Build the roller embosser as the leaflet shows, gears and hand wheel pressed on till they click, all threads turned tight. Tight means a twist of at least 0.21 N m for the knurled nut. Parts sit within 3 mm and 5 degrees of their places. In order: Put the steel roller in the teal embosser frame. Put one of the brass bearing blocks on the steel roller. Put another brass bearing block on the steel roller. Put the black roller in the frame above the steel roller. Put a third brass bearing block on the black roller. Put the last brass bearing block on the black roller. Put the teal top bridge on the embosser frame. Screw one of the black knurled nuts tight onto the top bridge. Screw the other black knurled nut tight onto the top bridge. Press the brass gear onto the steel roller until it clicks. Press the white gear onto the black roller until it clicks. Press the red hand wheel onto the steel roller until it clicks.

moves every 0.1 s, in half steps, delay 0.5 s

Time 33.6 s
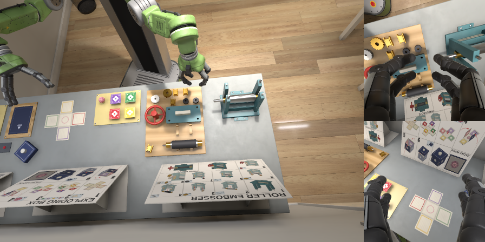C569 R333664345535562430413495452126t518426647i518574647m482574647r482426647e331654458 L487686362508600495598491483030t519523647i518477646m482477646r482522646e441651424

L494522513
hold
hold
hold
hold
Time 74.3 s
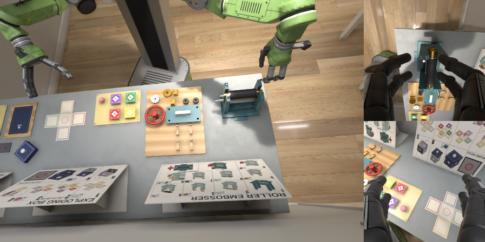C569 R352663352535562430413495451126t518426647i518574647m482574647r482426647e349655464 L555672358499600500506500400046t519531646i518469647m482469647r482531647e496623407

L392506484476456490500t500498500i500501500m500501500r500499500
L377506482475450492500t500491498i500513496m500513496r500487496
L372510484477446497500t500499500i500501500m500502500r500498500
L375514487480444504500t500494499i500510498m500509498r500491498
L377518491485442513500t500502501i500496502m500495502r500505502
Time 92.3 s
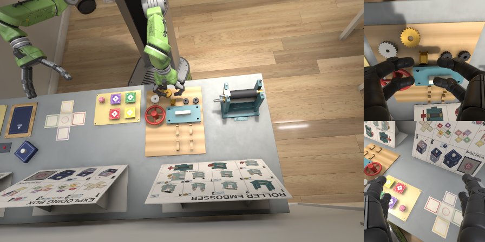C569 R351663352536562430413495451126t518426647i518574647m482574647r482426647e349655464 L460709361503599484600497497032t519527632i518479629m482478629r482521629e447666445

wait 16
L502500501
hold
L502500501
hold
hold
hold
Lm500508504r500492504
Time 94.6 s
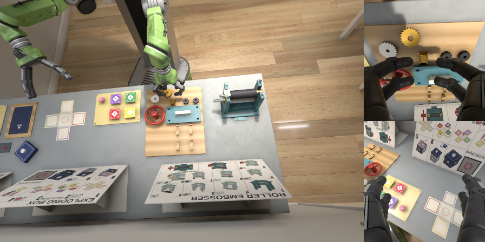C569 R351663352536562430413495451126t518426647i518574647m482574647r482426647e349655464 L460709361503599485600497497034t519525631i518475631m482475630r482525631e447666445

hold
Lm500508503r500492503
Lm500508503r500492503
Lm500506503r500494503
Lm500503503r500497503
Lm500499504r500501504
Lm500497504r500503504
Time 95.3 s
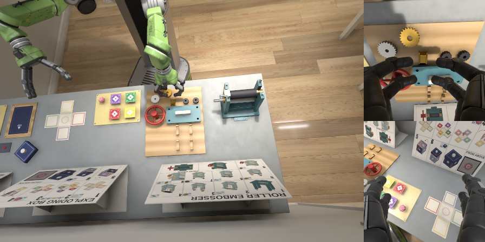C569 R351663352536562430413495451126t518426647i518574647m482574647r482426647e349655464 L460709361503599485600497497034t519525631i518475631m482481634r482519634e447666445

Lm500496504r500504504
Lm500496504r500504504
Lm500496504r500505504
Lm500495504r500505504
L501502503
L499514502508500502500
L499528502516502503500
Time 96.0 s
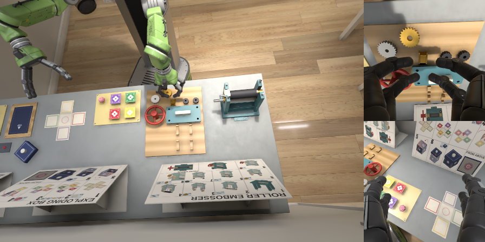C569 R351663352536562430413495451126t518426647i518574647m482574647r482426647e349655464 L460709361503599485600497497034t519525631i518475631m482484641r482516641e447666445

L500544500521502503500
L500554500521500503500
L499550502514500503500
L499536502
L500518504
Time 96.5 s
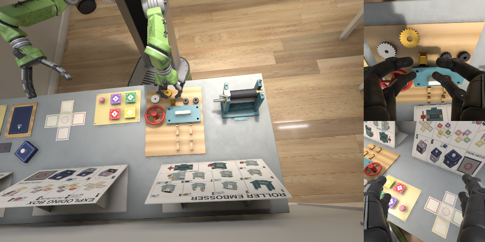C569 R351663352536562430413495451126t518426647i518574647m482574647r482426647e349655464 L460710361503599485600497497034t519525631i518475631m482478646r482523647e448666444

L500504504
hold
hold
Lm500510500r500492500
Lm500517495r500483495
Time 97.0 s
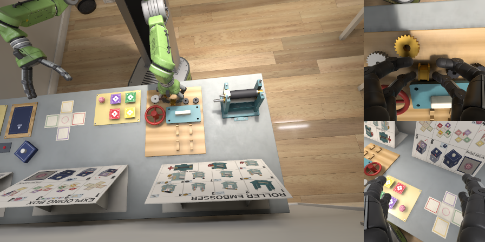C569 R351664352536562430413495451126t518426647i518574647m482574647r482426647e349655464 L460723361500600501600500496034t519525631i518475631m482477646r482523647e449667437

Lm500517494r500482494
Lm500518493r500482493
Lm500518493r500482493
Lm500518492
hold
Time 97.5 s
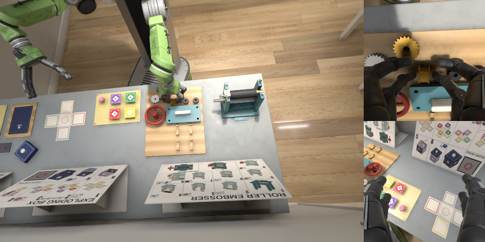C569 R351663352536562430413495451126t518426647i518574647m482574647r482426647e349655464 L460723362500600500600500496034t519525631i518475631m482478647r482523647e449667437

hold
hold
L499480502
L499456502
L500430500
L500408500
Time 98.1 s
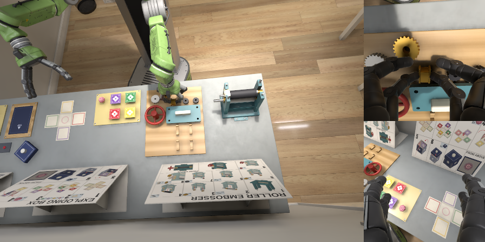C569 R351663352536562430413495451126t518426647i518574647m482574647r482426647e349655464 L460723362500600500600500496034t519525631i518475631m482484646r482517646e449667437

L502388492
L508378484498500499500
Re500502500 L530384475491500496500e507432472
Re500504500 L556396468484498492500e511444478
L587424465474496489500e516478486
